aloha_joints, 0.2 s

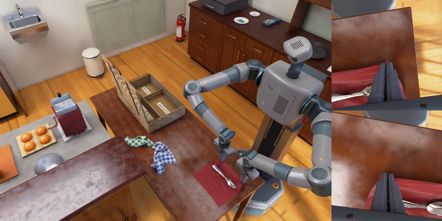R joints 87 18 -112 112 83 -69 94, 464 -28 44, -9 0 -100, -1 100 0, 2. L joints 93 34 -121 120 -98 63 -94, 464 156 45, -9 -1 -100, 0 100 -1, 2. Torso joints 784. Base. Camera 1258 500 1403, -39 -58 -71, -82 57 -1
[1.627, 0.587, -2.119, 2.086, -1.703, 1.099, -1.648, 0.02, 1.518, 0.318, -1.957, 1.951, 1.457, -1.206, 1.641, 0.02, 0.784, 0.000, 0.000, 0.000]

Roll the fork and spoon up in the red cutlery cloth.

[1.642, 0.576, -2.091, 1.989, -1.541, 1.138, -1.790, 0.03, 1.527, 0.318, -1.923, 1.856, 1.596, -1.242, 1.508, 0.01, 0.784, 0.000, 0.000, 0.000]
